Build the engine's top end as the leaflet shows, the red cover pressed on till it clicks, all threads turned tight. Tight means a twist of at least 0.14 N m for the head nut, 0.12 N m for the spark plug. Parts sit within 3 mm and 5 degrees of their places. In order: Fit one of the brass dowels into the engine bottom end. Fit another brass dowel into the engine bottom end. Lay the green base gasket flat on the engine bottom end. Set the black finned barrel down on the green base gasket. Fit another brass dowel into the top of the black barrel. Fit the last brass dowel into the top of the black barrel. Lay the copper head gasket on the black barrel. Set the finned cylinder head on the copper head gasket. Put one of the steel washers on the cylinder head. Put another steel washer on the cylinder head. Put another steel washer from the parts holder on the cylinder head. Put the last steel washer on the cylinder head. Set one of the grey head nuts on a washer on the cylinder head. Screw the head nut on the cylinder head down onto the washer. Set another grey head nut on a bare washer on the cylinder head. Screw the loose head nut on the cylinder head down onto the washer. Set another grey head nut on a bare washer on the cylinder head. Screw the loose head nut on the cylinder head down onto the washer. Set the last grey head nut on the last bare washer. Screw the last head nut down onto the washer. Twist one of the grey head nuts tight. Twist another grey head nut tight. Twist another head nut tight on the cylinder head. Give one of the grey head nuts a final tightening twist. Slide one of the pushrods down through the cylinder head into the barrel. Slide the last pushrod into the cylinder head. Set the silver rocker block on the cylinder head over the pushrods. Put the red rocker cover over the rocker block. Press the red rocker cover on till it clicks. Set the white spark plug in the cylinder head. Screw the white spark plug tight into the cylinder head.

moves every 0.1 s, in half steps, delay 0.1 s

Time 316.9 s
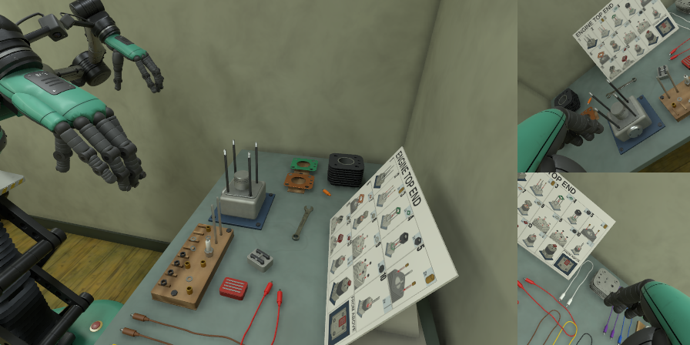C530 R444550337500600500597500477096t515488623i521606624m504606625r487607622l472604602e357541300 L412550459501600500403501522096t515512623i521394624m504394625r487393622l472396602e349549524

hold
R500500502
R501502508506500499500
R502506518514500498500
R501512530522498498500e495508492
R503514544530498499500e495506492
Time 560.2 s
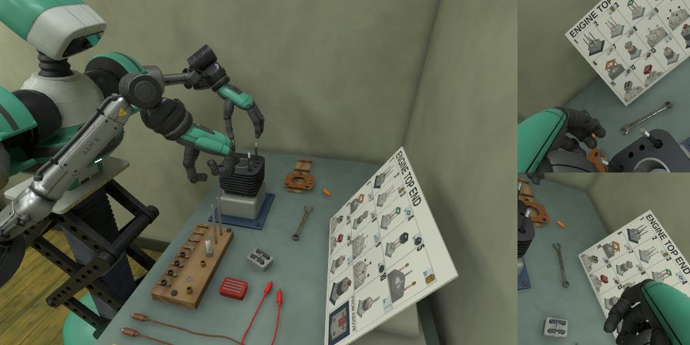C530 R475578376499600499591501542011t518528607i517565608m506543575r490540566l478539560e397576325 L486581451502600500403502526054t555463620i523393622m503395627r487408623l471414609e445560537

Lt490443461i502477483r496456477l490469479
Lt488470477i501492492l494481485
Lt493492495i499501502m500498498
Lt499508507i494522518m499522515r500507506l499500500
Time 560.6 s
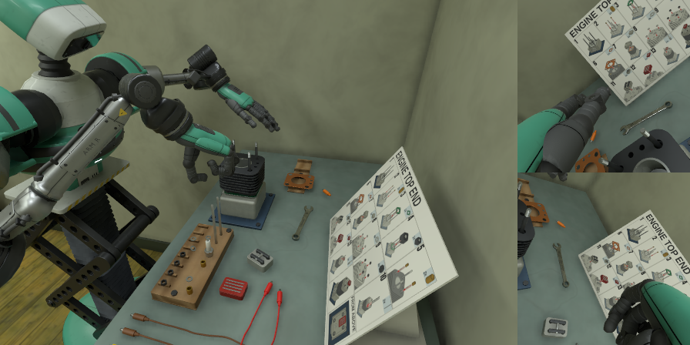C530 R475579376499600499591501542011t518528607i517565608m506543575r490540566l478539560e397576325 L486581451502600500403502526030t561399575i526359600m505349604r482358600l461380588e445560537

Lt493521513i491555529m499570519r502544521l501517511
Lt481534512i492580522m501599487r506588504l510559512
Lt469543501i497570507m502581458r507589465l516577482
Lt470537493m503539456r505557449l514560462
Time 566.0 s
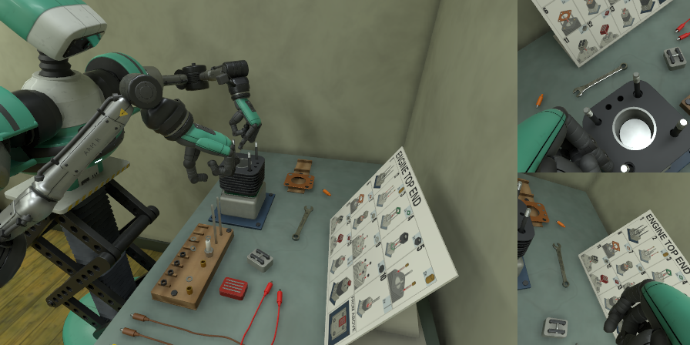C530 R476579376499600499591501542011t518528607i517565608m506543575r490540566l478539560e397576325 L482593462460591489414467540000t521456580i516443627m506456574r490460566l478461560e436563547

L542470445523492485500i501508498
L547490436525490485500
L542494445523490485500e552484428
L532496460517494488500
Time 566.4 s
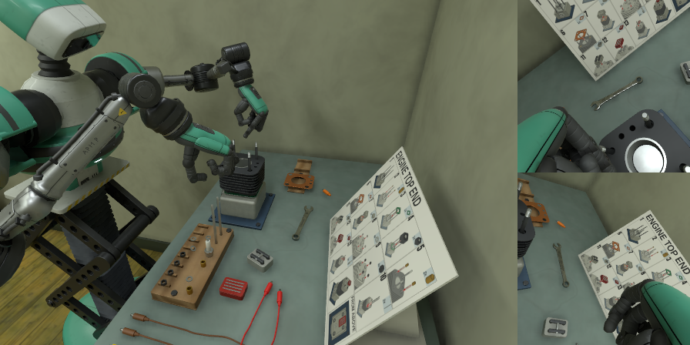C530 R475578375499600498591501542011t518528607i517565608m506543575r490540566l478539560e397576325 L490584454468595499410469531000t521456580i517451625m506456574r490460566l478461560e448561533

L519496476511496491500
L509498489
hold
hold
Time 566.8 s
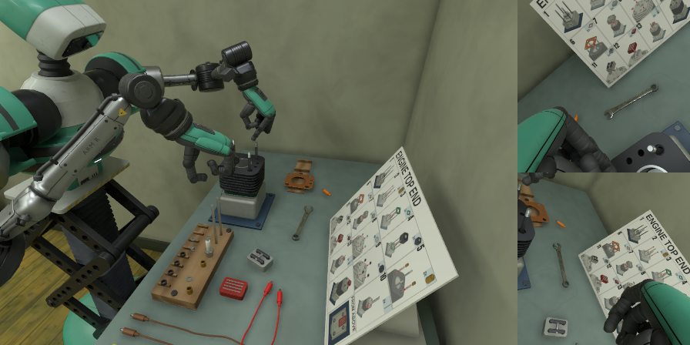C530 R475578376499600498591501542011t518528607i517565608m506543575r490540566l478539560e397576325 L495583448473596507407472525000t521456580i517452625m506456574r490460566l478461560e453559525

hold
Lt500500501i500499500
L498500500t500500512i499489503m500500507r500501502
Lt498512533i500468505m499495525r500501519l501502508
Lt496538543i501452502m498472545r499484544l500496531
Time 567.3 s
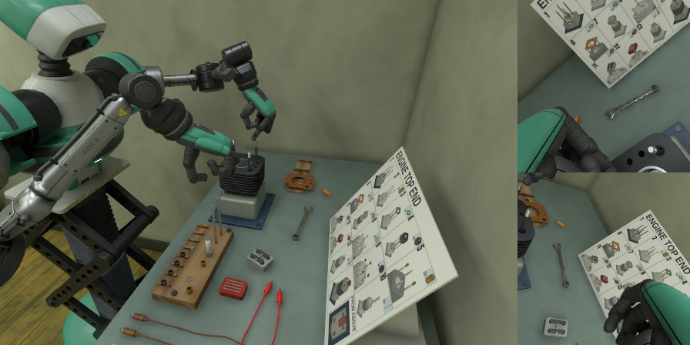C530 R475578376499600499591501542011t518528607i517565608m506543575r490540566l478539560e397576325 L495583448474596507407473525000t521456583i517451625m506457576r490460566l478461560e453559525

L500500500t495551531i503457498m498448542r498453553l496468547
L500500500502500500500t497544511i504471495m499451525r498440536l496435533
Lt498525498m500468506r499450513l496443513
Li502494498m500481500r500474499l496467497
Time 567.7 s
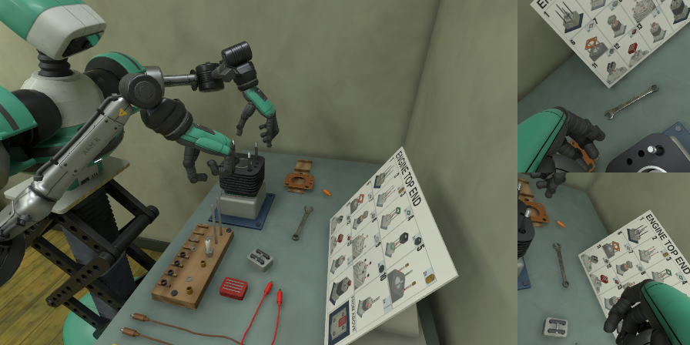C530 R475578376499600499591501542011t518528607i517565608m506543575r490540566l478539560e397576325 L495583448474596507407473525081t516502625i519400626m504412625r488421623l477433608e453559525

Lr500488498l498488495
Ll499494497
hold
hold
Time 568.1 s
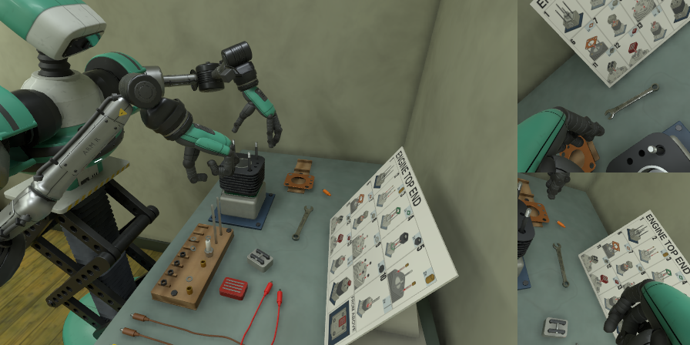C530 R475578376499600499591501542011t518528607i517565608m506543575r490540566l478539560e397576325 L495583448474596507407473525096t515512623i521398625m504394626r488394622l472399604e454559525

hold
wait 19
L505506491t500491502i500501501m500503500r500502500l500503501
L508514485t500486502i500507500m500509500r500508500l500507504
L510518483t500483501i500511500m500512500r500512500l500510505
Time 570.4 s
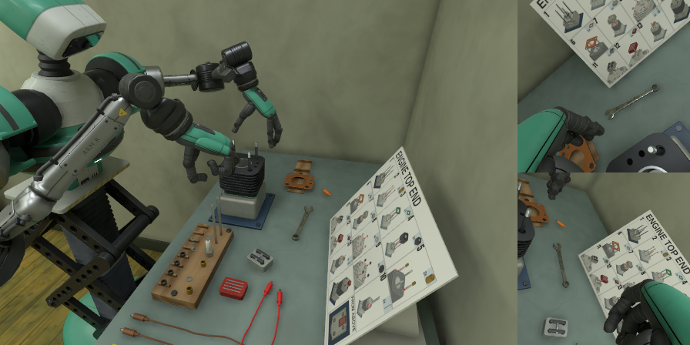C530 R475578376499600498591501542011t518528607i517565608m506543575r490540566l478539560e397576325 L495583447474596507407473525096t515511623i521397625m504394625r488394622l472398604e454559524

L510518485500500498500t500488500i500511500m500512500r500511500l500511504
L509518489t500490500i500511500m500512500r500511500l500510503
L503522494i500511500m500512500r500511500l500508501
L500526498t500495500i500504500m500506500r500510500l500504500
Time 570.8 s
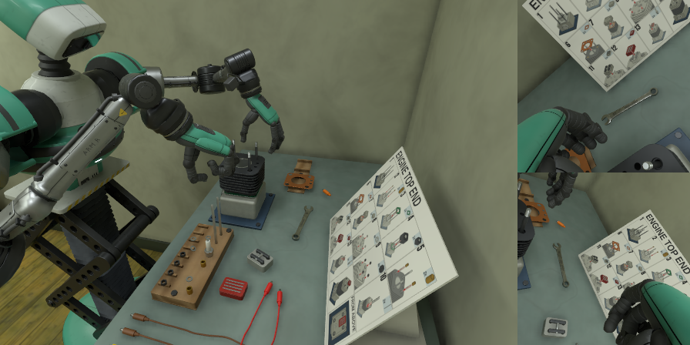C530 R475579375499600499591501542011t518528607i517565608m506543575r490540566l478539560e397576325 L497587444474596508407473525069t515493624i521411626m504409625r488408622l472412609e455561522

L500528500i500504500m500505500r500505500
L500526502t500494500m500500499r500503500
L500526500t501482498i500509499m500504499
L500526500t500496500i500502500m500502500
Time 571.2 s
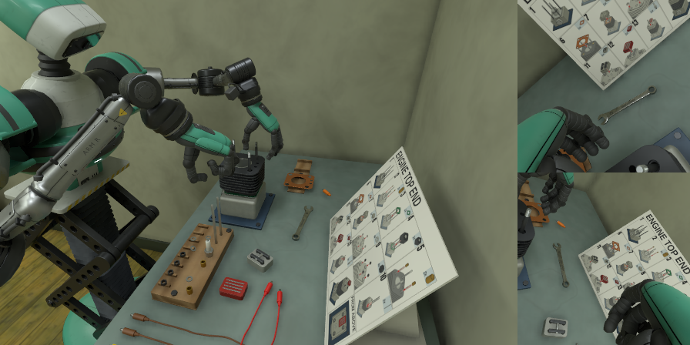C530 R475579376499600499591501542011t518528607i517565608m506543575r490540566l478539560e397576325 L498593444474596507407473525056t515488624i521418626m504416625r488417622l472416609e454563522

L500522500t500505500i500499500
L500512500
L498504500t500507500
hold
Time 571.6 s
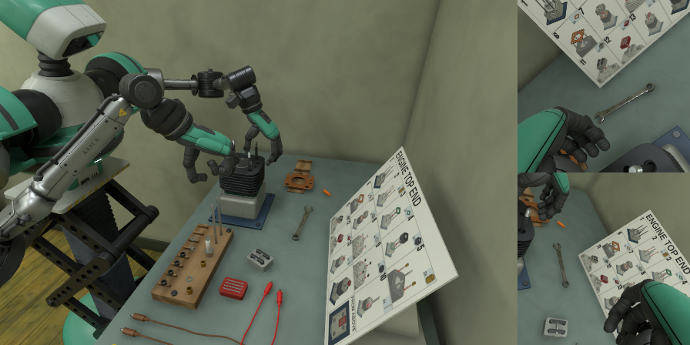C530 R475579376499600499591501542011t518528607i517565608m506543575r490540566l478539560e397576325 L498597444474596507407473525052t515485624i521419625m504418625r488418622l472416609e454565523

hold
hold
L500514500
L500528500
L498538500500502502500
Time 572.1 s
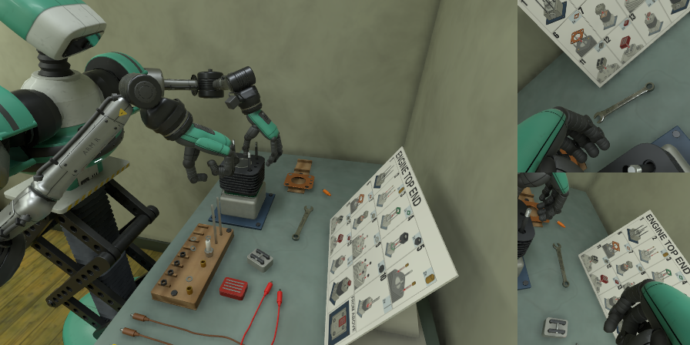C530 R475578376499600499591501542011t518528607i517565608m506543575r490540566l478539560e397576325 L498598444475596507407473525055t515488624i521419625m504418625r488418622l472416609e454565523

L500536500
L500532500e496506504
L500524500
L498512500
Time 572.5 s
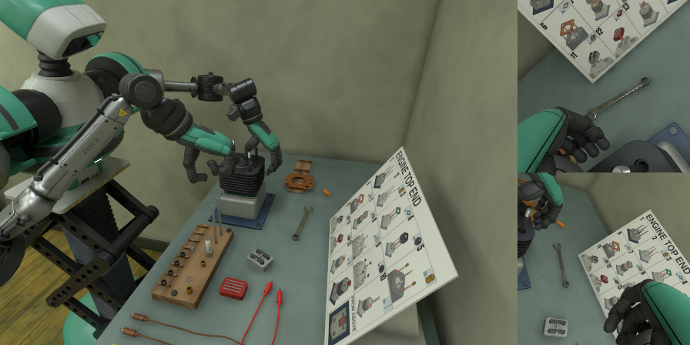C530 R475579376499600499591501542011t518528607i517565608m506543575r490540566l478539560e397576325 L498606444474596508407472525055t515488624i521419625m504418625r488418622l472416609e453568523

hold
hold
hold
Lt500495500i500505500m500505500r500505500l500505500
hold
